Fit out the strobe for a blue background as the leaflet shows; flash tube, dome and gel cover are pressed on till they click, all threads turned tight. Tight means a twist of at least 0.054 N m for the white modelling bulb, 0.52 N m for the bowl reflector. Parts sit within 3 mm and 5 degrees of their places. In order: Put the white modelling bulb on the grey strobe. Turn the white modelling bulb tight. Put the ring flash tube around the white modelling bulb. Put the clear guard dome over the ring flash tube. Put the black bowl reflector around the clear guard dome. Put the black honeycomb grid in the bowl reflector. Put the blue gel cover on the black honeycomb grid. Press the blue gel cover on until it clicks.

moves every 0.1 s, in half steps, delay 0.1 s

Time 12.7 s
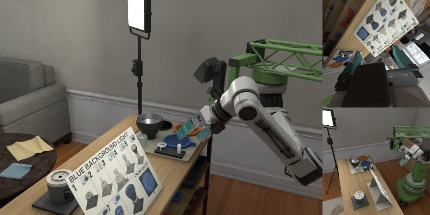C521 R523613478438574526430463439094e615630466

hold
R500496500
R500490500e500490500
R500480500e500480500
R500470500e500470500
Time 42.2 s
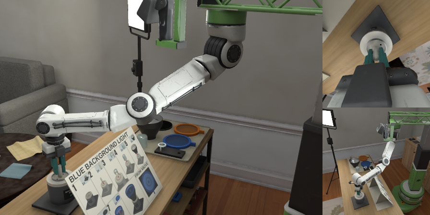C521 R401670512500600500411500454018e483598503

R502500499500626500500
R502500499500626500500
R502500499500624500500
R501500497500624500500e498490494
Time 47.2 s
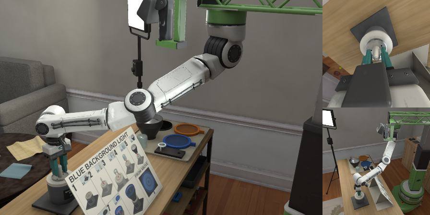C521 R402670511500600500550500587028e482595500

R501500502500376500500
R502500503500374500500
R498498501500374500500e498502504
R498500501500376500500
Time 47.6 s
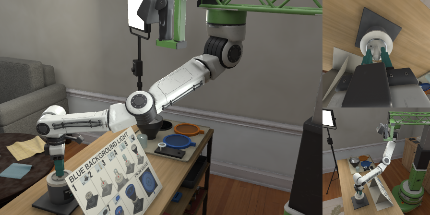C521 R402670512500600500453500588028e483597501

R498500501500376500500
R499500503500376500500
R498498501500376500500e501504504
R500498500500374500500
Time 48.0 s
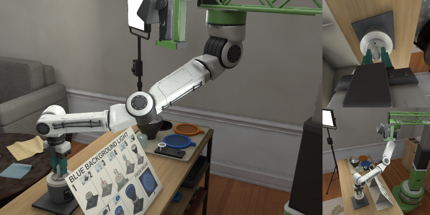C521 R401671512500600500402500519028e483598502

R499498498500374500500
R498500501500376500500
R498500501500384500487e499502506
R500500500500424500500
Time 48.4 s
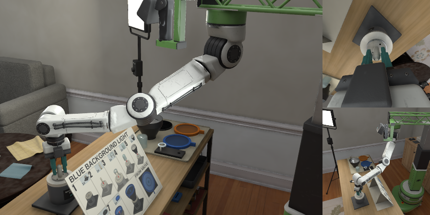C521 R401670512500600500424500435028e483599504

hold
hold
hold
hold
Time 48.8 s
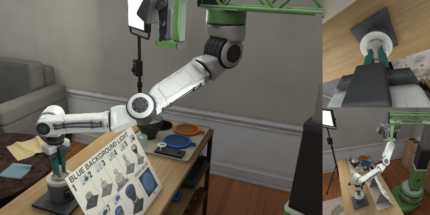C521 R401671512500600500441500419019e483599504

R500498500500508500500
R501500502500548500500
R503500501500592500500
R503500501500614500500
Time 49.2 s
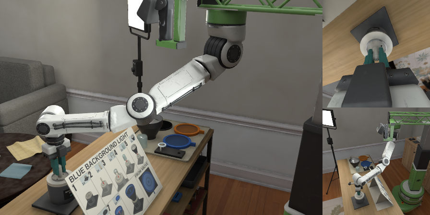C521 R401671512500600500424500435018e483599503

R503500501500620500500
R503500501500620500500e499490491
R503500501500620500500
R504500499500620500500
